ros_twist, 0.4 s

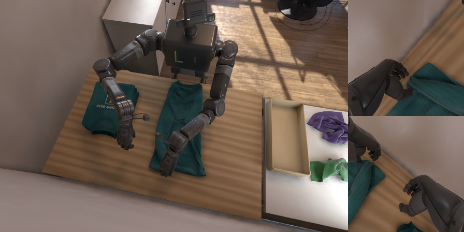R 629 -192 156, -7 0 -100, 100 4 -7, 34, tips 15 22 124, 21 71 125, 4 72 125, -13 72 122, -28 74 109. L 708 2 73, 3 -1 -100, -95 31 -3, 36, tips 15 -21 124, 21 -72 125, 4 -72 125, -12 -73 122, -28 -75 109. Base. Camera 835 87 1070, -39 -9 -92, -21 98 -1

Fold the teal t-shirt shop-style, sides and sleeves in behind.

right_twist: {linear: {x: 0.001, y: -0.001, z: 0.002}, angular: {x: 0.00, y: 0.00, z: 0.00}}
right_gripper: {position: 0.035}
right_thumb: {thumb_x: 0.000, thumb_y: 0.000, thumb_z: 0.000}
right_index: {index_x: 0.000, index_y: 0.000, index_z: 0.000}
right_middle: {middle_x: 0.000, middle_y: 0.000, middle_z: 0.000}
right_ring: {ring_x: 0.000, ring_y: 0.000, ring_z: 0.000}
right_little: {little_x: 0.000, little_y: 0.000, little_z: 0.000}
left_twist: {linear: {x: 0.001, y: -0.005, z: -0.004}, angular: {x: 0.00, y: 0.00, z: 0.00}}
left_gripper: {position: 0.036}
left_thumb: {thumb_x: 0.000, thumb_y: 0.000, thumb_z: 0.000}
left_index: {index_x: 0.000, index_y: 0.000, index_z: 0.000}
left_middle: {middle_x: 0.000, middle_y: 0.000, middle_z: 0.000}
left_ring: {ring_x: 0.000, ring_y: 0.000, ring_z: 0.000}
left_little: {little_x: 0.000, little_y: 0.000, little_z: 0.000}
cmd_vel: {linear: {x: 0.000, y: 0.000}, angular: {z: 0.000}}
